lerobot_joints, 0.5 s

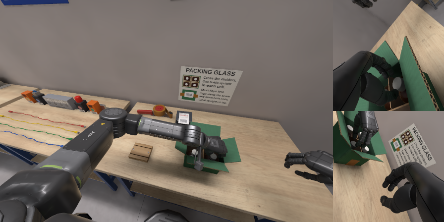R joints -6 40 41 125 80 -88 -43, 348 -391 239, 36 0 -93, 65 72 25, 16, tips 15 32 124, 24 63 125, 7 63 125, -10 40 66, -21 40 59. L joints 74 15 -95 100 49 -38 12, 407 -148 138, 28 -15 -95, -11 98 -19, 30, tips 15 -21 125, 25 -66 125, 7 -67 125, -10 -43 56, -22 -42 51. Torso joints 374. Base. Head 13 40. Camera 74 17 656, 74 18 -64, 23 -97 0
{"right_j1.pos": -5.6, "right_j2.pos": 39.9, "right_j3.pos": 41.0, "right_j4.pos": 124.6, "right_j5.pos": 80.4, "right_j6.pos": -88.5, "right_j7.pos": -43.4, "right_grip.pos": 17, "right_thumb_x.pos": 14.9, "right_thumb_y.pos": 31.8, "right_thumb_z.pos": 124.4, "right_index_x.pos": 23.9, "right_index_y.pos": 62.9, "right_index_z.pos": 125.2, "right_middle_x.pos": 6.5, "right_middle_y.pos": 62.8, "right_middle_z.pos": 125.0, "right_ring_x.pos": -9.8, "right_ring_y.pos": 40.0, "right_ring_z.pos": 66.2, "right_little_x.pos": -21.1, "right_little_y.pos": 39.6, "right_little_z.pos": 59.2, "left_j1.pos": 74.3, "left_j2.pos": 14.7, "left_j3.pos": -95.2, "left_j4.pos": 99.9, "left_j5.pos": 49.3, "left_j6.pos": -37.7, "left_j7.pos": 12.5, "left_grip.pos": 32, "left_thumb_x.pos": 14.8, "left_thumb_y.pos": -21.4, "left_thumb_z.pos": 124.8, "left_index_x.pos": 24.6, "left_index_y.pos": -66.4, "left_index_z.pos": 125.5, "left_middle_x.pos": 6.5, "left_middle_y.pos": -67.3, "left_middle_z.pos": 125.3, "left_ring_x.pos": -10.2, "left_ring_y.pos": -42.7, "left_ring_z.pos": 56.2, "left_little_x.pos": -21.8, "left_little_y.pos": -41.8, "left_little_z.pos": 51.4, "t1.pos": 373.9, "forward.pos": 0.0, "left.pos": 0.0, "turn_left.pos": 0.0, "pan.pos": 13.4, "tilt.pos": 39.9}

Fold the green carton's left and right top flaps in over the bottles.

{"right_j1.pos": -0.9, "right_j2.pos": 32.6, "right_j3.pos": 31.3, "right_j4.pos": 107.6, "right_j5.pos": 94.5, "right_j6.pos": -87.6, "right_j7.pos": -68.9, "right_grip.pos": 0, "right_thumb_x.pos": 17.2, "right_thumb_y.pos": 51.9, "right_thumb_z.pos": 116.9, "right_index_x.pos": 22.7, "right_index_y.pos": 52.3, "right_index_z.pos": 122.0, "right_middle_x.pos": 5.5, "right_middle_y.pos": 52.4, "right_middle_z.pos": 120.9, "right_ring_x.pos": -9.8, "right_ring_y.pos": 40.1, "right_ring_z.pos": 63.8, "right_little_x.pos": -21.1, "right_little_y.pos": 39.6, "right_little_z.pos": 57.1, "left_j1.pos": 81.8, "left_j2.pos": 32.7, "left_j3.pos": -98.2, "left_j4.pos": 104.4, "left_j5.pos": 79.2, "left_j6.pos": -18.0, "left_j7.pos": -14.5, "left_grip.pos": 33, "left_thumb_x.pos": 14.8, "left_thumb_y.pos": -22.4, "left_thumb_z.pos": 124.8, "left_index_x.pos": 23.6, "left_index_y.pos": -69.4, "left_index_z.pos": 125.5, "left_middle_x.pos": 6.5, "left_middle_y.pos": -69.0, "left_middle_z.pos": 125.3, "left_ring_x.pos": -10.1, "left_ring_y.pos": -41.4, "left_ring_z.pos": 61.2, "left_little_x.pos": -20.8, "left_little_y.pos": -39.3, "left_little_z.pos": 57.4, "t1.pos": 375.5, "forward.pos": 0.0, "left.pos": 0.0, "turn_left.pos": 0.0, "pan.pos": 13.3, "tilt.pos": 39.9}
